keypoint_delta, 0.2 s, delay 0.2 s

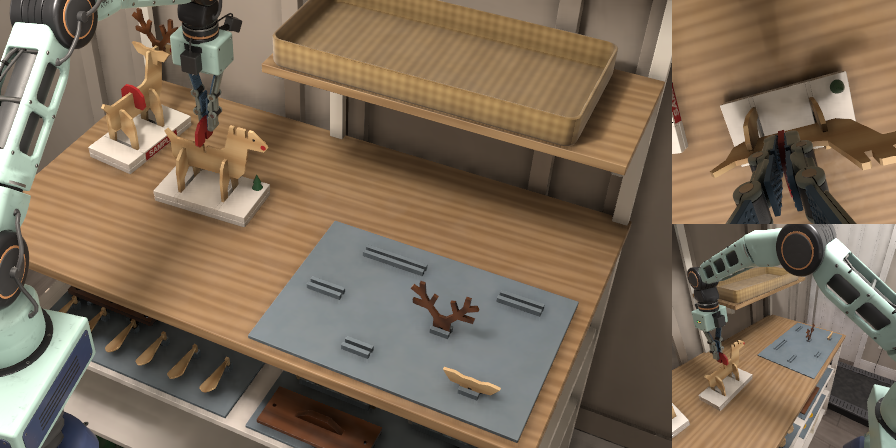R -237 1087 1518, -1 100 0, 92 1 -40, 5. Base. Camera 2085, 0 67 75, 100 0 0

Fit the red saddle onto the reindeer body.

R498507500507500498498500502 B500500500
